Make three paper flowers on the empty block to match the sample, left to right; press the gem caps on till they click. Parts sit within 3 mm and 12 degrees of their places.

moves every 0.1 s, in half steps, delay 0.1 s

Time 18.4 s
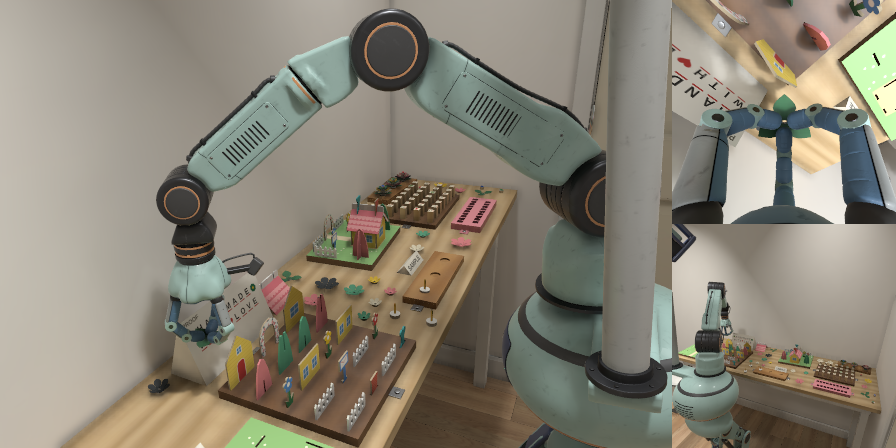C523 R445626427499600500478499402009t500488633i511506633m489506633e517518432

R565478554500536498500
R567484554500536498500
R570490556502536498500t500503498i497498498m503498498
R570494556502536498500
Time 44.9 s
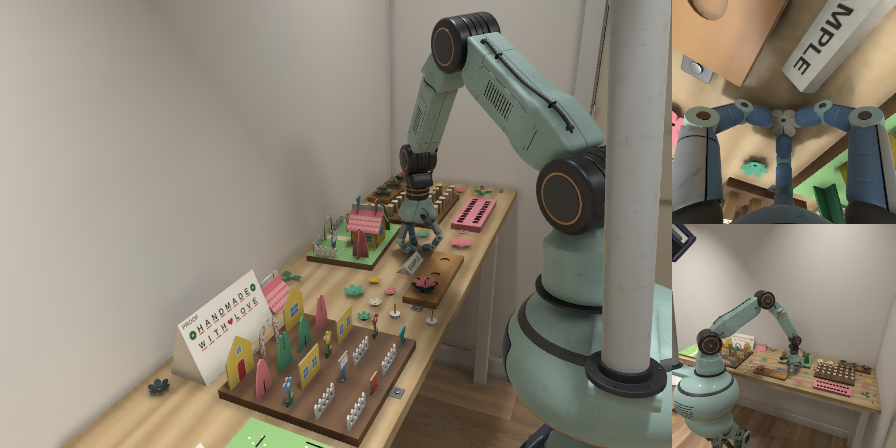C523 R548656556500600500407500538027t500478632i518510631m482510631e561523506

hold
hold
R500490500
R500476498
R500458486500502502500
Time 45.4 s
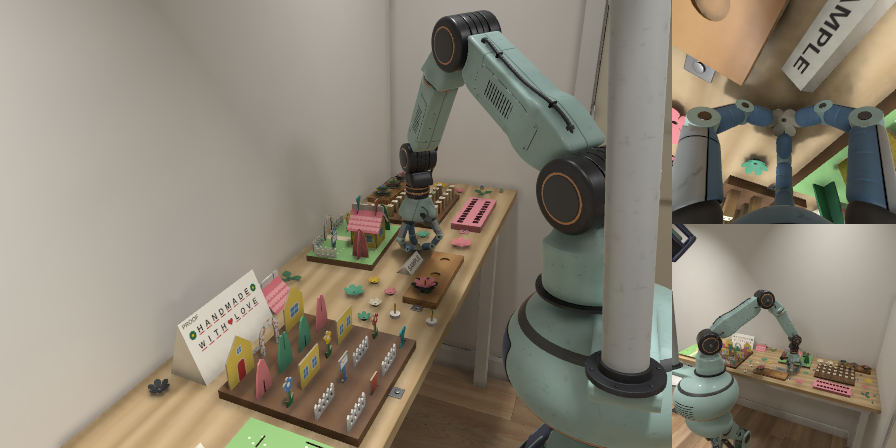C523 R548654556500600500407500538026t500479632i518511632m482511632e562523505

R498446468500504500500
R494446440500504500500
R493454416500504500500
R493462400498506500500
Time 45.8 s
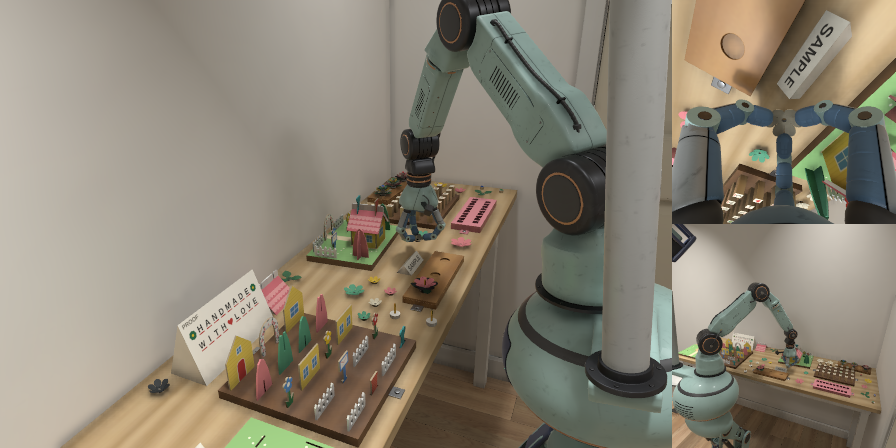C523 R547643546500600501408499540026t500479632i518511632m482511632e562512498

R490472394498506500500
R490484390498506500500
R492492392498506500500
R493498402
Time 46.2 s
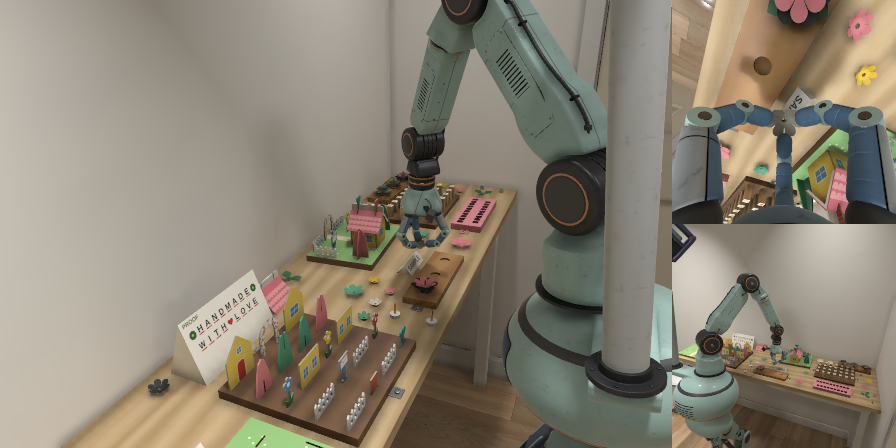C523 R545638523500600501410499544026t500479632i518511632m482511632e562501484

R493502416498504500500
R494504438
R497504458500502500500
R499504480
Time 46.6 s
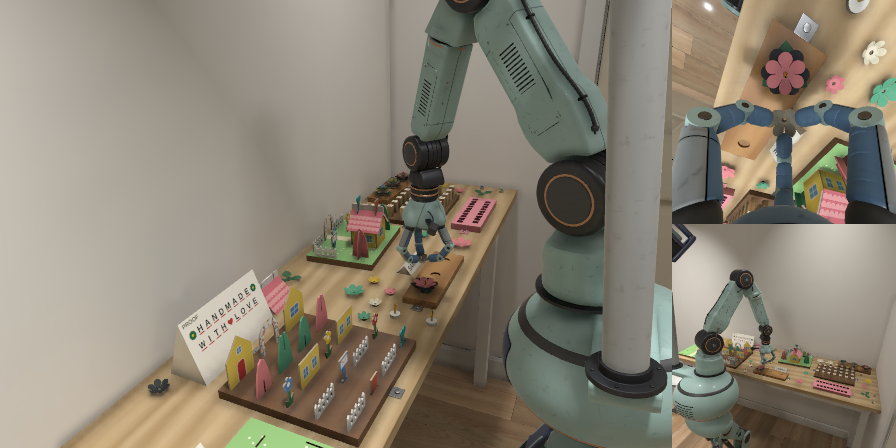C523 R544638507500600500411499546026t500479632i518511632m482511632e560496476

hold
R498500500
hold
R500500498
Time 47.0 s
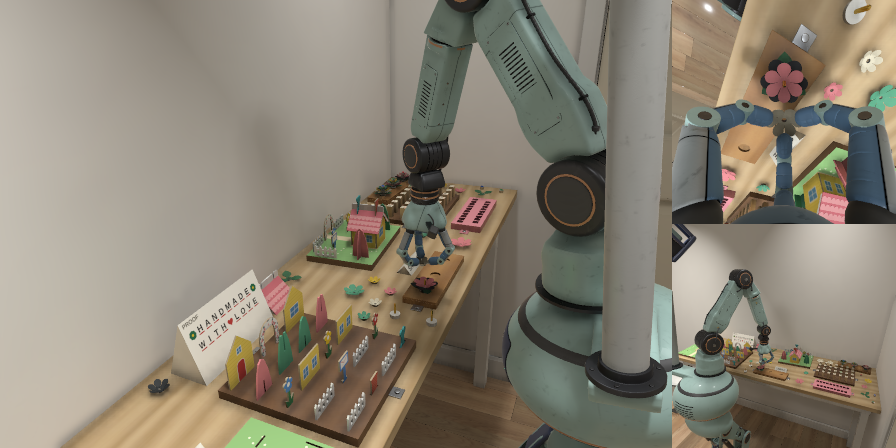C523 R544639505500600501412499547026t500479632i518511632m482511632e559496475

R500502488
R501506478
R500510470
R500514470
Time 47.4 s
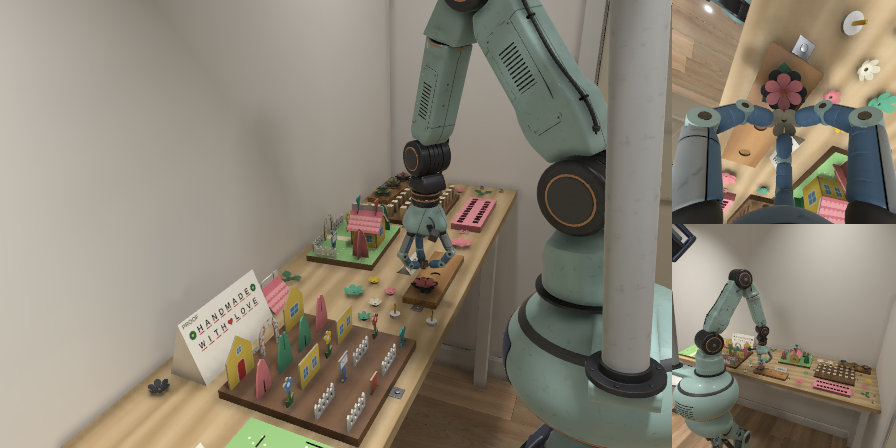C523 R544640502500600501412499547026t500479632i518511632m482511632e559496474

R501516480
R501518492
R500518498
R500514500
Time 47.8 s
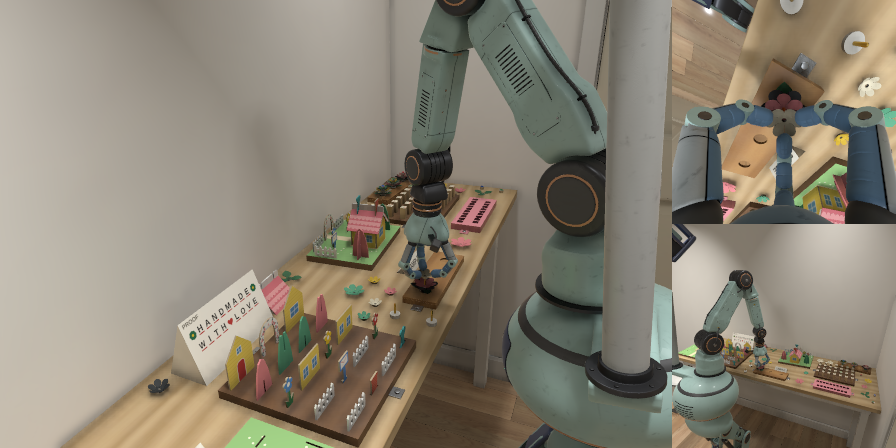C523 R544643498500600501412499547026t500479632i518511632m482511632e557497475

R500512500
R500512500
R500512500
R500512500m501499499
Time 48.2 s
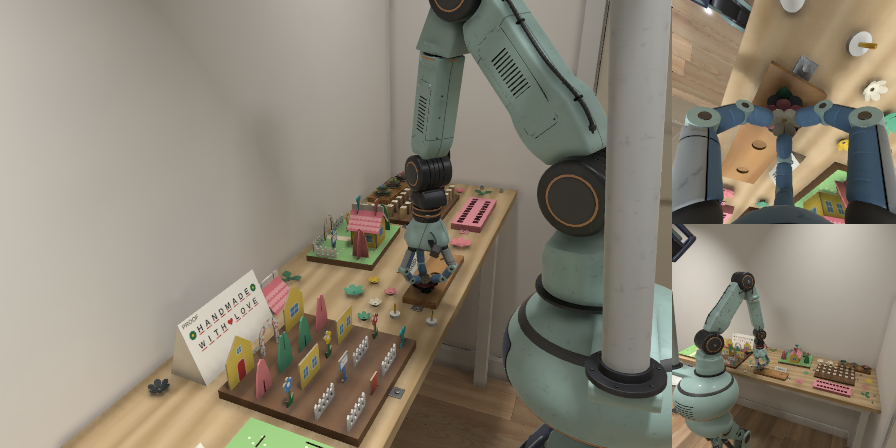C523 R544646498500600500411499547026t500479632i518511632m482511632e555499477

Rt500501500i499500500m501500500
R500500500t500499500i501501500m499501500
Rt500496500i503502500m497502500
hold
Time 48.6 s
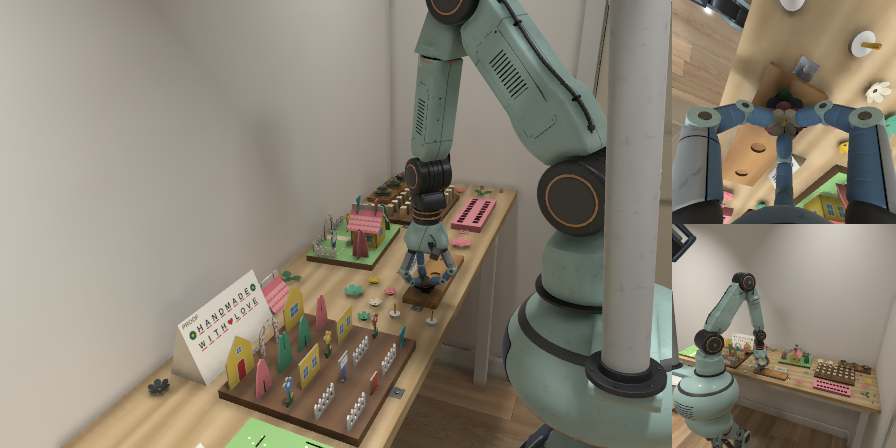C523 R544647498500600501411499547027t500479632i519511632m482511632e554500478

hold
hold
R500488500m499500500
R498478500498498498500t500501500
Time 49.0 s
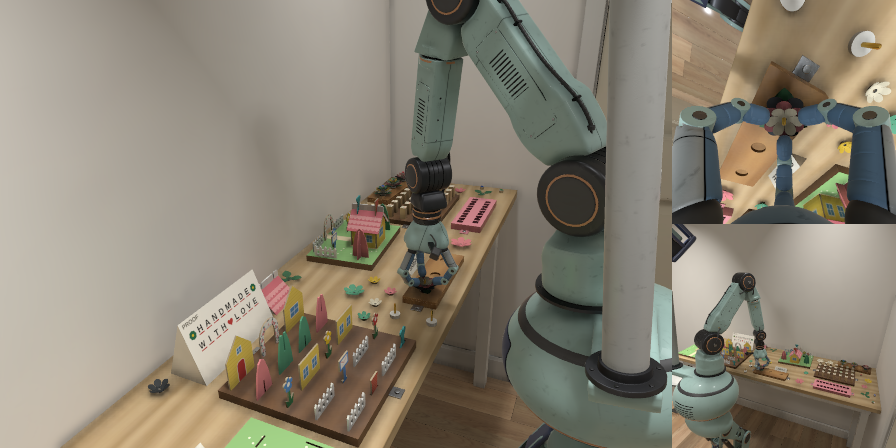C523 R544647498500600500412499547033t500475632i521513632m479513632e554500478

R490476501500484498500t500503499i498498499m502498499
R482480504502470498500t500501500i501500500m499500500
R475486507501464496500t500502499i498499499m502499499
R469494508499462496500t500501500i498499500
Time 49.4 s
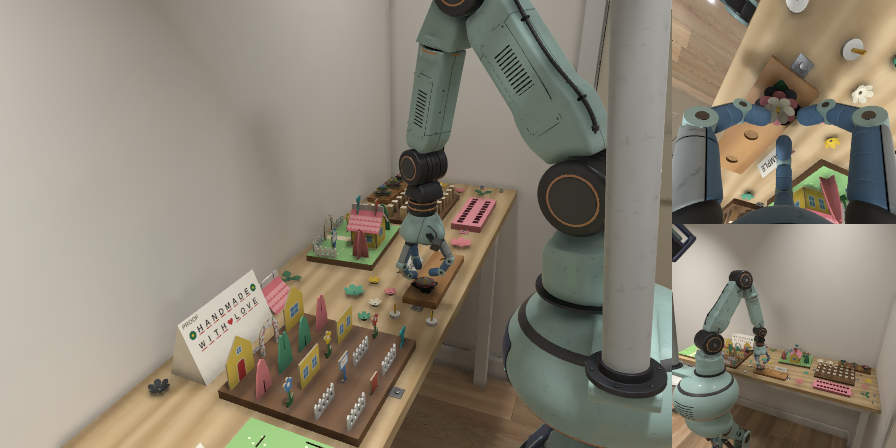C523 R541642499501600501406501533032t500477632i521512632m479512632e556497474

R467500508499462496500
R467502508499462496500m502499500
R469504508499464496500t500499501i501501501m499500501
R469506508499464496500
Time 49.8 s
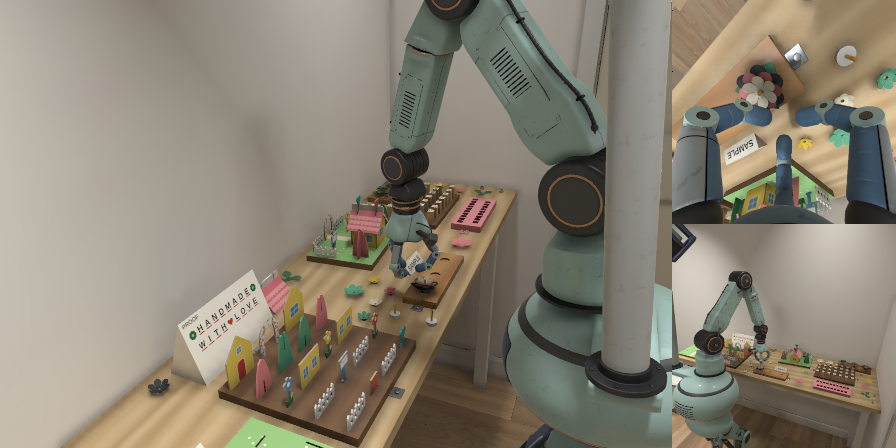C523 R534642501504600501400504504028t500478632i519511631m481511631e552498473

R469508508499462496500
R469510508499462496500
R472510506499466496500
R474508505499470496500
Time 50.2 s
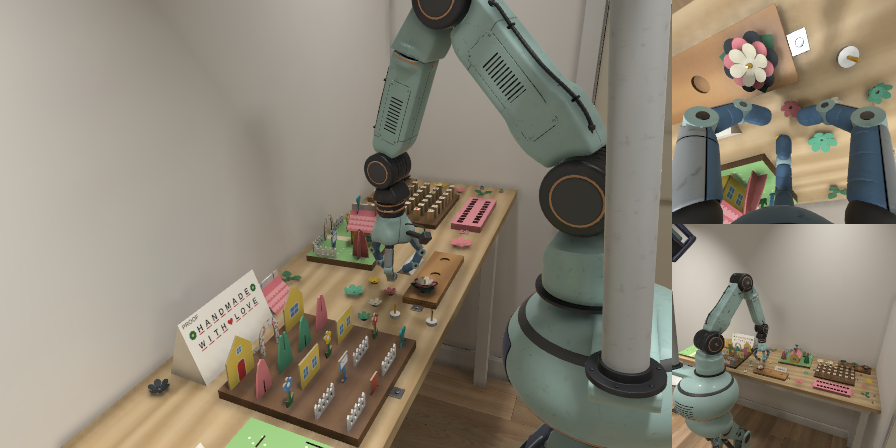C523 R528644502507600502403507476030t500477632i520512632m480511632e548502474

R484506504500482498500
hold
hold
hold
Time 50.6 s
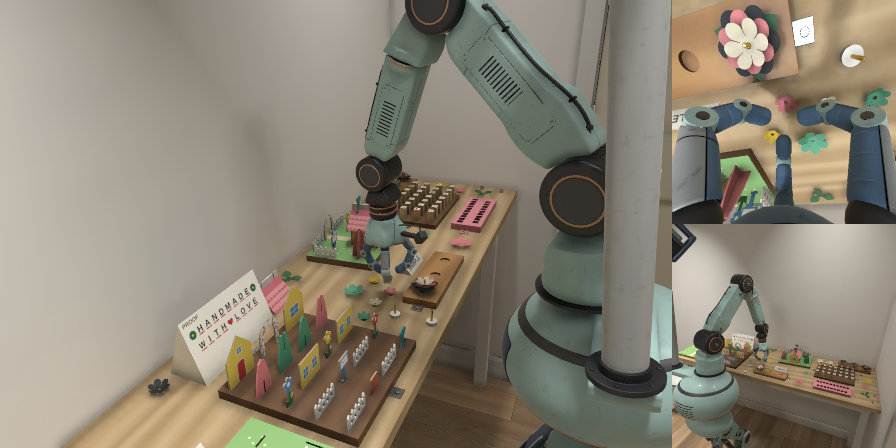C523 R525645503508600502407509466031t500477632i520512632m480511632e545504474

R502510500500498500500
R502520500500496500500
R502532500500494500500
R500538500500492500500
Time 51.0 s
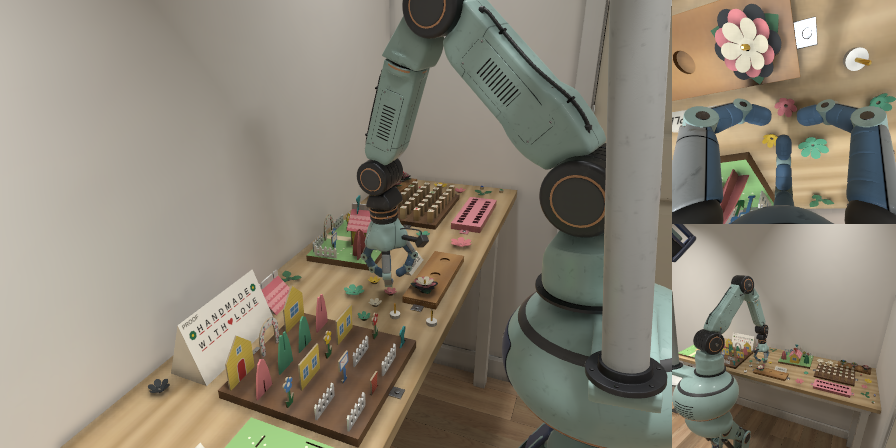C523 R525648503508600503407509464031t500477632i520512632m480511632e544505475

R500534500
R500524500
R500518500
R500512500t500506500i495497500m505498500
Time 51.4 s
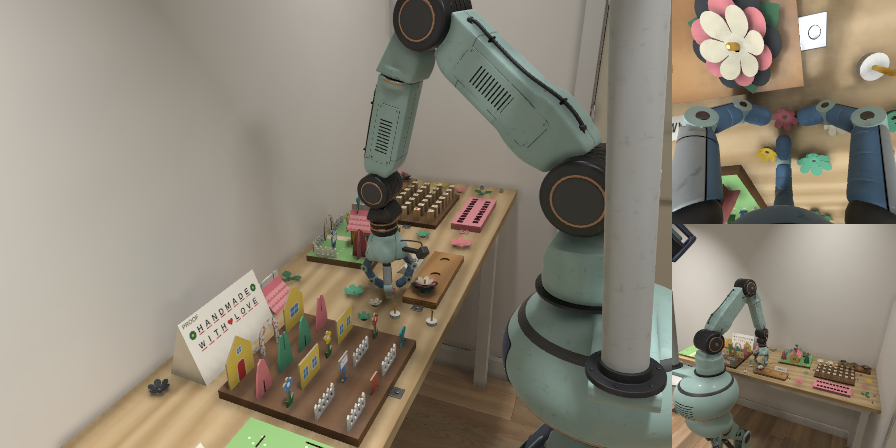C523 R525654503508600503408509461031t500477632i520512632m480511632e541510479

R500508500t500504500i497498500m504498500
Rt500502499i498498499m503499499
Rt500503500i497498500m503498500
Ri496498500m504498500
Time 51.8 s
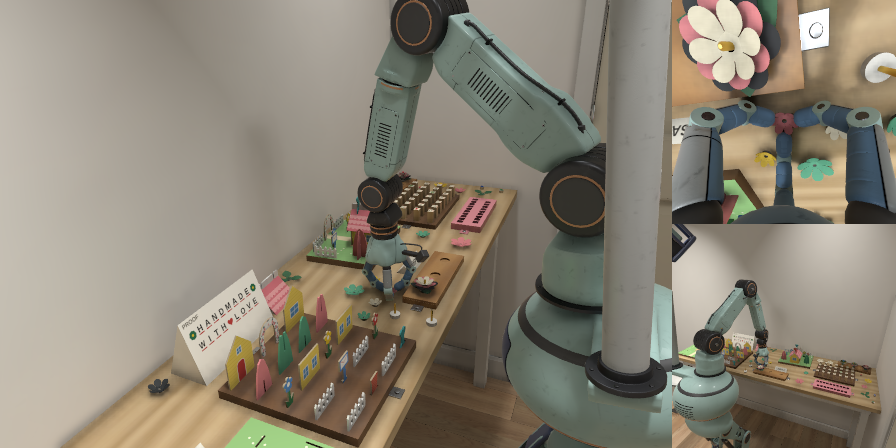C523 R525656503508600503408509461023t500481632i517510632m483510632e540511480

Rm503498501
Rt500500499i499500499m500500499
Rt500501498i498499498m502499498
R500494500
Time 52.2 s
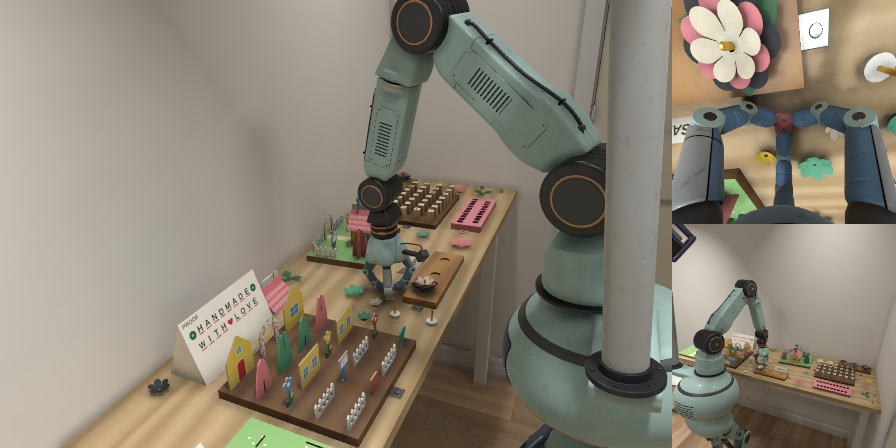C523 R525656503508600503408509461020t500482633i516509632m484509632e540511479

R502482500
R506466499498508502500
R512452500499518504500
R527444503499526506500
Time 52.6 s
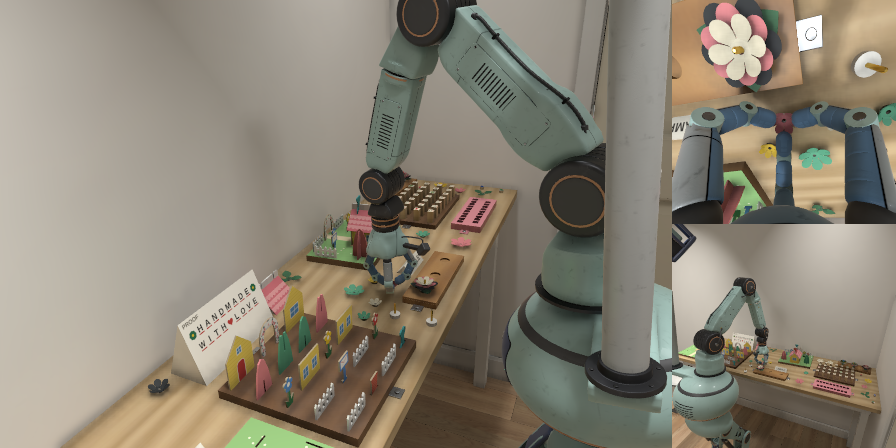C523 R526650503507600502407507465020t500482632i515509632m485509632e543508478

R539444503499530508500
R547456504499530508500
R551470503499526506500
R541486503499520504500
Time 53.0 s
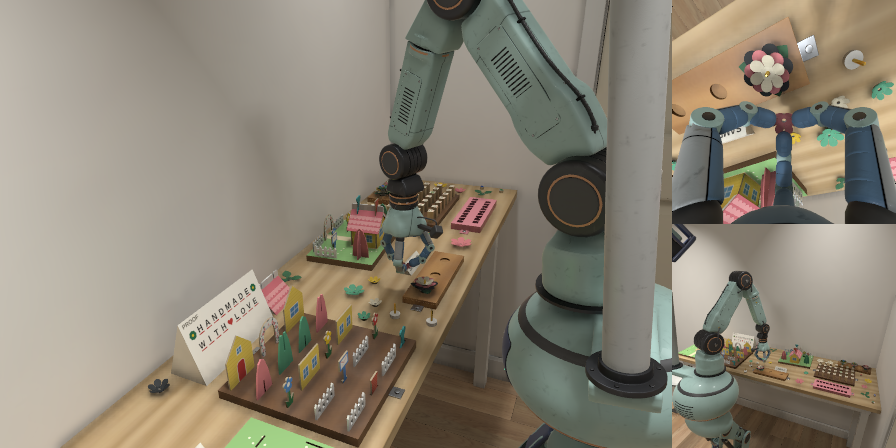C523 R536639503501600500401501488020t500482632i515509632m485509632e555497474

R529498502498514502500
R514504500
hold
hold
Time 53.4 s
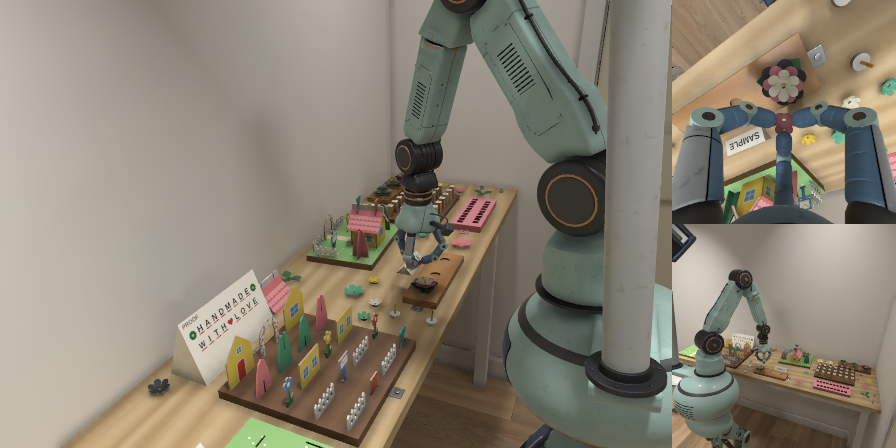C523 R540639504500600500400500494020t500482632i515509632m485509632e558496474

R500500500
R502500498
R507502491
R510506485500502500500
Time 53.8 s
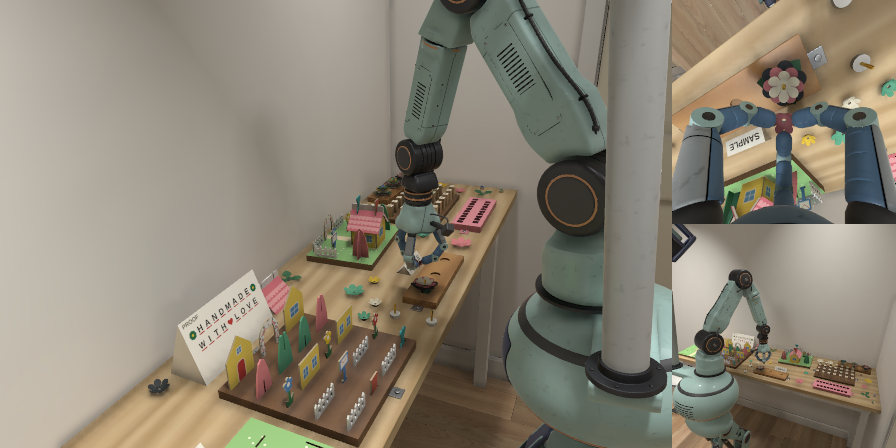C523 R540639503500600500400500494020t500482632i515509632m485509632e558496474

R513510478
R515512476
R514516482500502500500
R507518491
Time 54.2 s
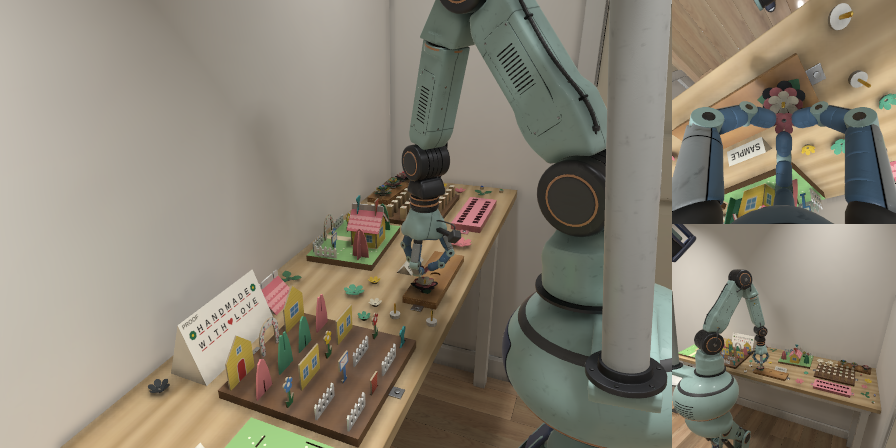C523 R543641499500600500400500495020t500482632i515509632m485509632e557496474

R504516498
R500512500
R500512500
R500512498
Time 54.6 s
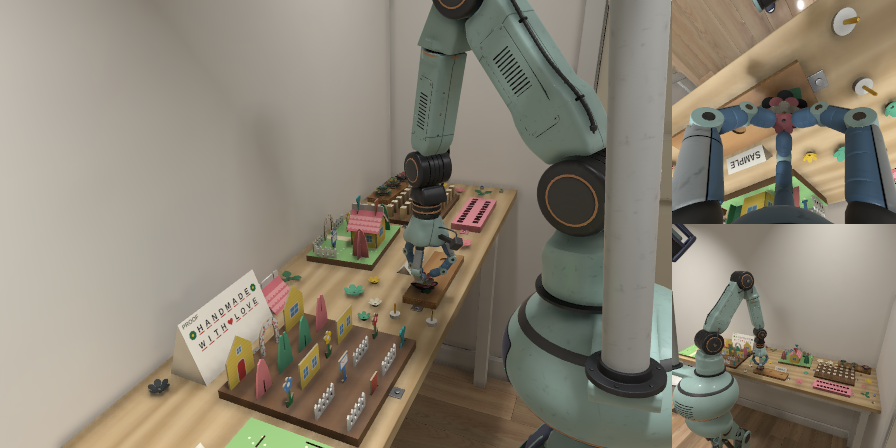C523 R544644498500600500400500496020t500482632i515509632m485509632e556498476

R500510500
R500510500i499499500m501499500
Rt500501500
R500500500t500499500i501501500m499501500
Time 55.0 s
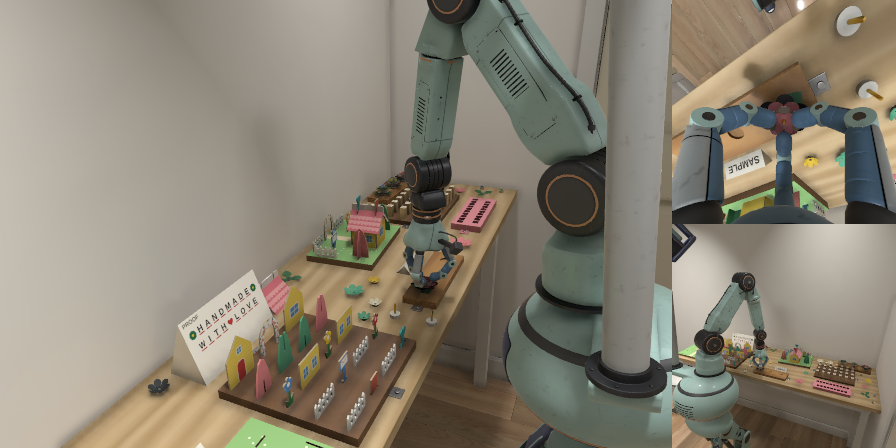C523 R544647498500600500400500496019t500482632i515509632m485509632e554500478

R500498500t500497500i503502500m497502500
hold
Rt500497500
hold
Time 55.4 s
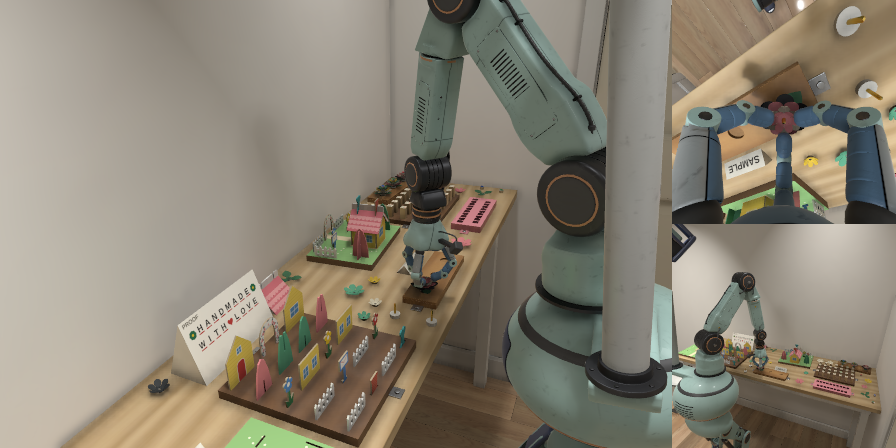C523 R544646498500600500400500496026t500479632i518510632m482510632e555500477

Rt500499501
R500492500
R500482502t500504501i497498501m503498501
R498472512500506500500t500503499i498499499m502499499
R495468525500512500500t500503499i498499500m502499500
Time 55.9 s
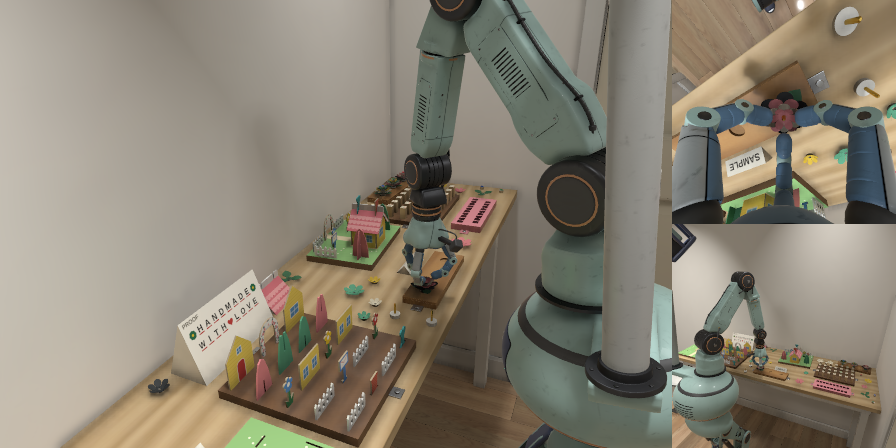C523 R544645498500600500400500496026t500479633i518510632m482510632e556498476

R490466544500518500500i498499499m502499499
R484464563500522500500t500499501i501500501m499500501
R481468575500524500500t500501500i498499499m502499499
R480474579500526500500t500499501i500500501m499500501
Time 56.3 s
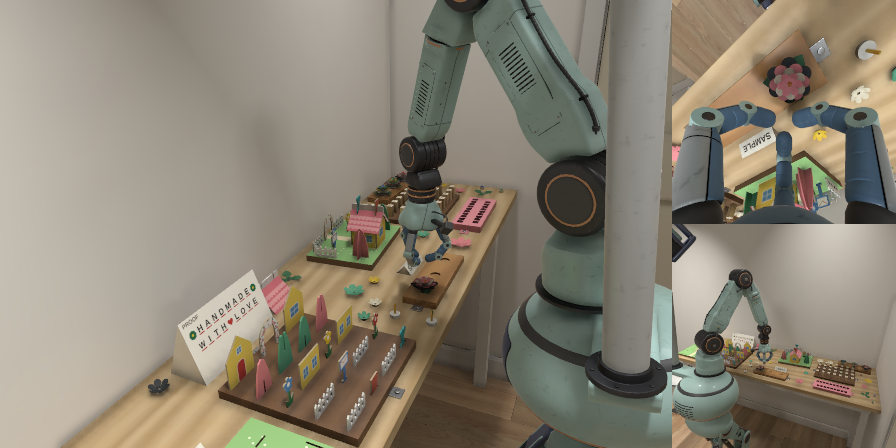C523 R542637507500600500400500509021t500482632i516509632m484509632e559496475

R481484575500524500500t500502499i497499499m502499499
R484494563502520500500t500501500i500500501m500500501
R490502546502514500500
R492504529500510500500
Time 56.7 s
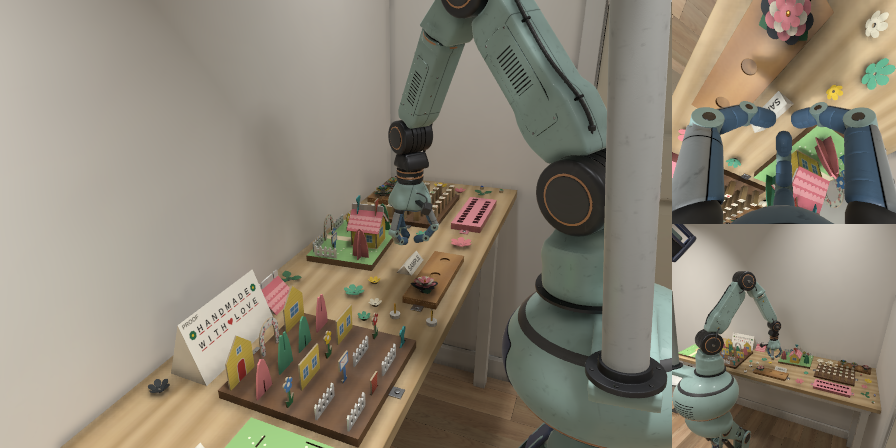C523 R538633523500600500403500526019t500482632i514509632m485509632e560498480

R496502515t500499500
hold
hold
hold
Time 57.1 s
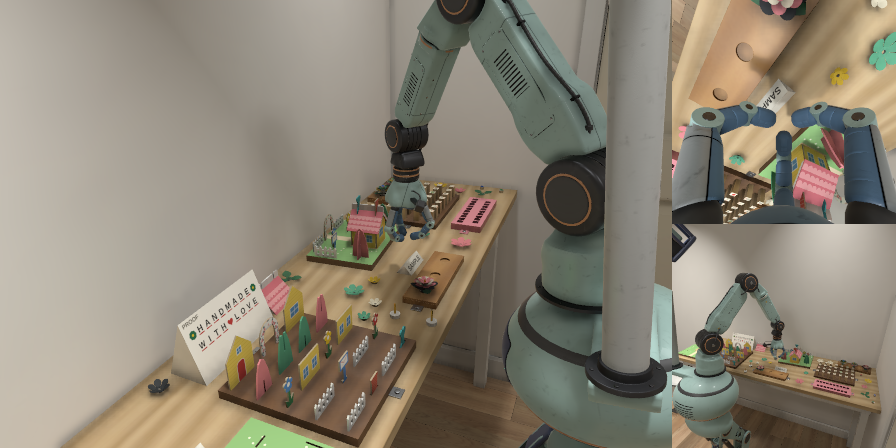C523 R537634527500600499405500531020t500482632i515509633m484509633e559500482

B500499500
B500497500
B500494500
B500491500
B500488500
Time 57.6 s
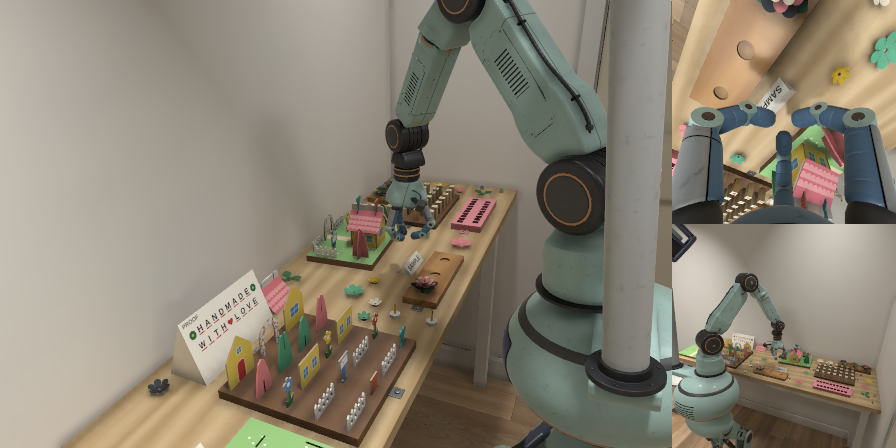C523 R538634528500600500405500530020t500482632i515509633m484509633e560500483

B500485500
B500482501
B501479501
B501476500
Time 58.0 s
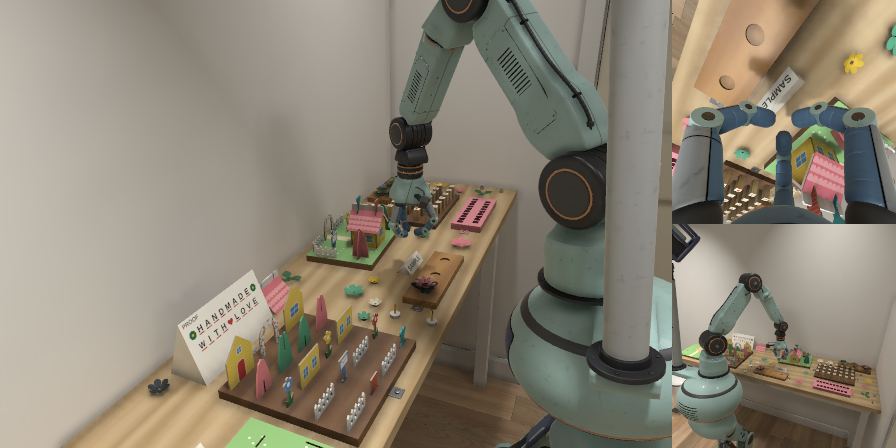C523 R540634534500600500405500530020t500482632i515509633m484509633e563500489

B501474500
B500472500
B500470501
B501468501
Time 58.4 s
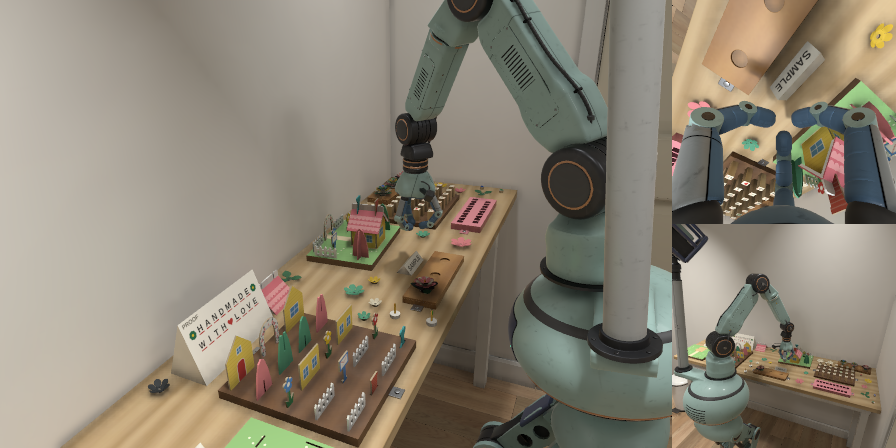C523 R545634544500600500405500530020t500482632i515509633m484509633e568500499

B501466501
B501464500
B501463500
B501463501
